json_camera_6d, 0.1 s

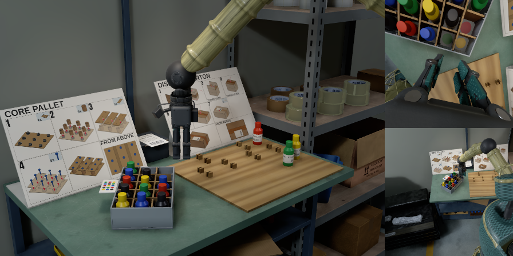R -32 67 1403, 0 94 33, 0 -33 94, 36. Base. Camera 670, 0 -94 -33
{"arm": {"position": [-0.032, 0.067, 1.403], "rotation": [-1.000, 0.002, 0.001, 0.001, -0.328, 0.945], "gripper": 0.036}, "base": [0.000, 0.000, 0.000]}

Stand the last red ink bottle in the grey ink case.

{"arm": {"position": [0.000, 0.050, 1.444], "rotation": [-0.999, -0.004, 0.036, 0.036, -0.322, 0.946], "gripper": 0.036}, "base": [0.000, 0.000, 0.000]}
